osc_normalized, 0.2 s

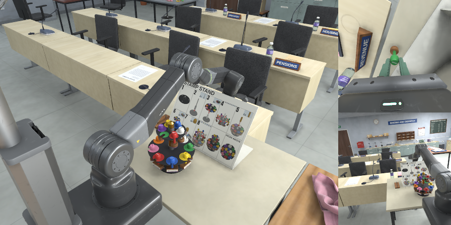R 773 55 70, -11 21 -97, -87 -50 0, 24. Base. Camera -223 -562 850, 59 59 -55, 70 -71 -2

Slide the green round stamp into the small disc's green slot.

[-0.001, 0.000, 0.165, 0.000, 0.001, 0.007, 1.00, 0.000, 0.000, 0.000]
